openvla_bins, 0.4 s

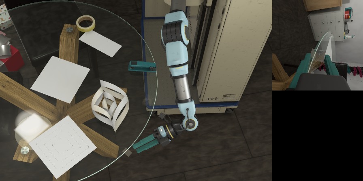R 6 242 1587, -88 47 11, -37 -52 -77, 32. Camera 2256, 0 -53 -85

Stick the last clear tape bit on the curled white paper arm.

107 143 137 128 128 128 103
